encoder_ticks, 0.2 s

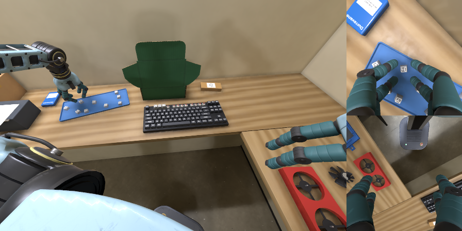R joints 118 51 -72 127 129 -108 -5, 284 -150 1255, 0 0 -100, 0 100 0, 112, tips 19 -66 131, 19 66 131, -19 66 131, -19 -66 131. L joints 10 113 -35 90 -80 61 -25, 365 649 1050, 7 26 -96, 96 -28 0, 22, tips 19 19 131, 19 -19 131, -19 -20 131, -19 20 132. Torso joints 779. Base. Camera 123 34 1475, 58 27 -77, 42 -91 0
3386,2629,1225,3495,3518,817,1996,112,19,-66,131,19,66,131,-19,66,131,-19,-66,131,2167,3339,1650,3067,1135,2747,1769,22,19,19,131,19,-19,131,-19,-20,131,-19,20,132,779,0,0,2048

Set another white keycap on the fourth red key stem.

3386,2631,1225,3496,3519,817,1996,112,19,-66,131,19,66,131,-19,66,131,-19,-66,131,2134,3319,1666,3044,1093,2729,1819,21,19,19,131,19,-19,131,-19,-20,131,-19,19,132,779,0,0,2048
